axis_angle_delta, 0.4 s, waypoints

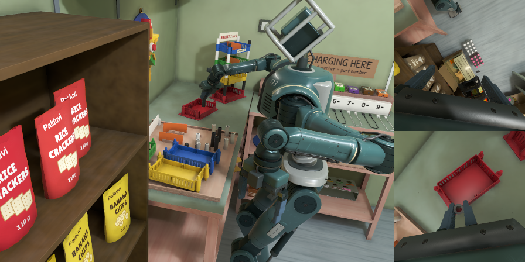R 478 -489 954, 38 -37 -85, -69 -72 0, 19. L 121 559 1044, 1 0 -100, -79 61 -1, 110. Base. Camera 156 1295 1580, 17 -89 -42, -97 -22 7

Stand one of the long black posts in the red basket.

right position: 3.5 -15.8 1.2; rotation: 0.06 -0.09 -0.99 4.7; gripper: 0.7
left position: 0.0 0.0 0.0
base: 0.0 0.0 0.0
